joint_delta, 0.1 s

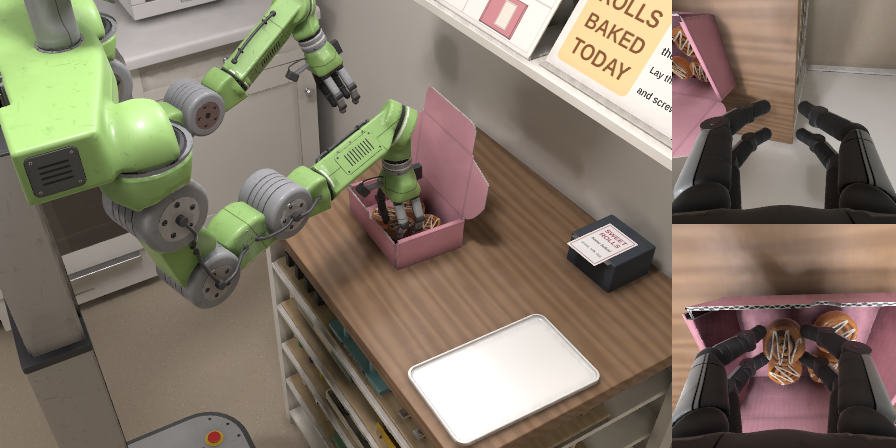R joints -19 16 71 11 37 -116 -31, 596 -27 912, 7 0 -100, 3 100 0, 37, tips 18 -27 147, 18 26 146, -18 26 146, -18 -26 146. L joints 17 10 74 36 65 -130 -53, 630 291 1032, 34 -20 -92, 3 98 -21, 30, tips 19 23 146, 18 -23 147, -18 -23 146, -18 23 147. Torso joints 702. Base. Camera -59 -1092 1973, 33 69 -65, 89 -45 -3

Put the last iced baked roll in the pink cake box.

R500490480512485529485498t500501500i500499500m500499500r500502500 Lt500500500i500500500m500501500r500499499 B500500500
